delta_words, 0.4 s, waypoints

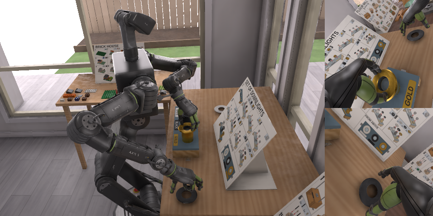R 23 881 788, -1 100 0, 99 1 15, 96, tips 15 -10 124, 24 104 125, 7 104 126, -10 40 66, -22 39 60. L 59 782 1097, 1 100 0, -73 1 69, 56, tips 15 -11 124, 23 -82 125, 7 -83 125, -10 -40 66, -21 -39 59. Base. Camera 1752, -4 52 85, 100 8 0

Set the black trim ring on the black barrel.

R right 2 down 13 away 5t500500500i500500500m500500500r500500500l500500500 L left 2 down 16 away 3 tipaway 1 open 10t501506500i501495501m500497502r500500500l501501500 B500500500
